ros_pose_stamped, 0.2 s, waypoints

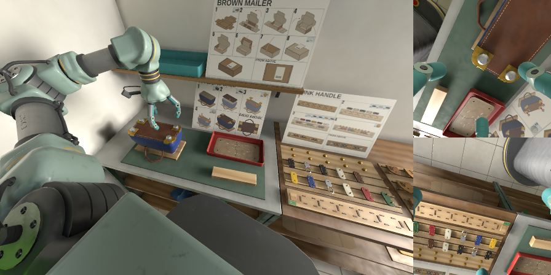R 329 -350 1117, 0 0 -100, 0 100 0, 142, tips 0 -82 147, 71 41 146, -71 41 146. L 381 410 1069, 1 0 -100, 24 97 0, 93, tips 0 55 147, 47 -27 147, -47 -27 147. Base. Camera 93 41 1408, 60 35 -72, 50 -86 0
right_pose: {position: {x: 0.3288, y: -0.3498, z: 1.1173}, orientation: {x: 0.000, y: 1.000, z: 0.002, w: 0.001}}
right_gripper: {position: 0.1421}
right_thumb: {thumb_x: 0.0000, thumb_y: -0.0824, thumb_z: 0.1469}
right_index: {index_x: 0.0711, index_y: 0.0411, index_z: 0.1463}
right_middle: {middle_x: -0.0711, middle_y: 0.0414, middle_z: 0.1463}
left_pose: {position: {x: 0.3808, y: 0.4098, z: 1.0694}, orientation: {x: 0.122, y: 0.992, z: 0.001, w: 0.007}}
left_gripper: {position: 0.0932}
left_thumb: {thumb_x: 0.0000, thumb_y: 0.0551, thumb_z: 0.1467}
left_index: {index_x: 0.0472, index_y: -0.0274, index_z: 0.1469}
left_middle: {middle_x: -0.0469, middle_y: -0.0270, middle_z: 0.1466}
base: {forward: 0.0000, left: 0.0000, turn_left: 0.000}

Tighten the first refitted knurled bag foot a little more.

right_pose: {position: {x: 0.3298, y: -0.3500, z: 1.1170}, orientation: {x: -0.002, y: 1.000, z: 0.003, w: 0.002}}
right_gripper: {position: 0.1414}
right_thumb: {thumb_x: 0.0000, thumb_y: -0.0823, thumb_z: 0.1469}
right_index: {index_x: 0.0708, index_y: 0.0411, index_z: 0.1462}
right_middle: {middle_x: -0.0710, middle_y: 0.0414, middle_z: 0.1463}
left_pose: {position: {x: 0.3328, y: 0.3969, z: 1.0950}, orientation: {x: 0.008, y: 1.000, z: 0.000, w: 0.002}}
left_gripper: {position: 0.0999}
left_thumb: {thumb_x: 0.0000, thumb_y: 0.0576, thumb_z: 0.1465}
left_index: {index_x: 0.0505, index_y: -0.0293, index_z: 0.1466}
left_middle: {middle_x: -0.0502, middle_y: -0.0291, middle_z: 0.1463}
base: {forward: -0.0002, left: 0.0006, turn_left: 0.000}
